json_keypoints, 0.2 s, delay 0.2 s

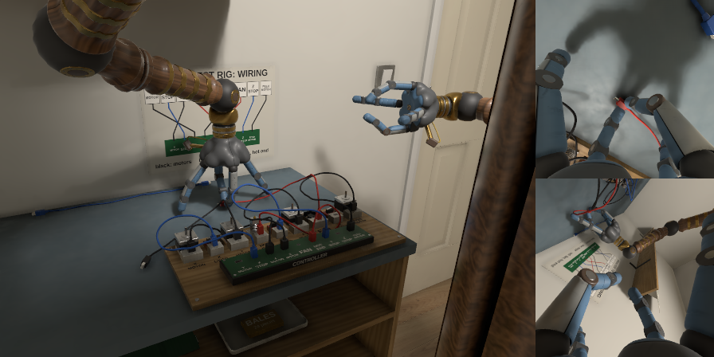R 583 -326 253, 33 94 0, 0 0 100, 24, tips 0 -22 179, 146 0 157, 0 22 179, -143 0 160. L 713 40 11, 0 0 -100, 100 -3 0, 7, tips 0 13 178, 123 0 173, 0 -13 178, -128 0 172. Base. Camera -176 386 451, 82 -44 -37, -47 -88 1
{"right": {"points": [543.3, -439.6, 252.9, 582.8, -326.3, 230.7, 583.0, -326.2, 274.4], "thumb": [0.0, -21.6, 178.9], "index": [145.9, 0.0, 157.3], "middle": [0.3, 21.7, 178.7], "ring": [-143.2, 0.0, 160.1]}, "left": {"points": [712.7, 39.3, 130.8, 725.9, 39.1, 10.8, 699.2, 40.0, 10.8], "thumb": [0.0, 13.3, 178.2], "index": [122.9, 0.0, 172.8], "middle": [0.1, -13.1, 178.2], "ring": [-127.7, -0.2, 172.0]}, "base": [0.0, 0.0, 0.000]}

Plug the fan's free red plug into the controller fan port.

{"right": {"points": [543.0, -439.4, 253.2, 582.5, -326.1, 230.7, 582.7, -326.1, 274.8], "thumb": [0.0, -22.1, 178.4], "index": [145.5, 0.0, 157.5], "middle": [0.3, 21.7, 178.4], "ring": [-147.3, 0.0, 156.0]}, "left": {"points": [678.2, 39.5, 202.5, 687.7, 41.1, 82.5, 668.2, 36.9, 82.5], "thumb": [0.0, 4.1, 173.2], "index": [115.1, 0.0, 177.0], "middle": [0.1, 0.5, 170.2], "ring": [-128.7, -0.2, 170.3]}, "base": [0.1, -0.1, 0.000]}
